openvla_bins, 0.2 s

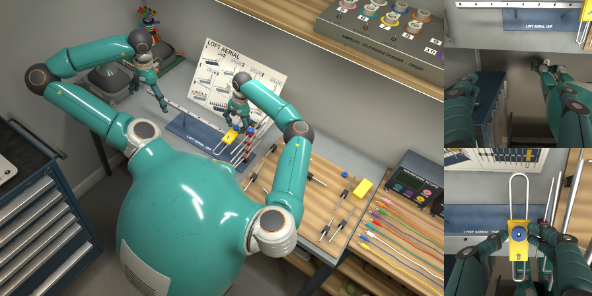R 57 -87 1393, -6 62 78, 85 44 -28, 31, tips 0 -25 145, 12 23 147, -12 23 147. L -255 -171 1201, -6 62 78, 80 50 -33, 126, tips 0 75 145, 12 -74 147, -12 -74 147. Base. Camera 1186, 6 -62 -78

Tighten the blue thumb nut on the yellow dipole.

128 129 127 133 77 63 62 128 128 128 128 128 128 128 128 128 128 128 128 128 128 128 255 128 128 128 128 128 128 128 128 128 128 128 128
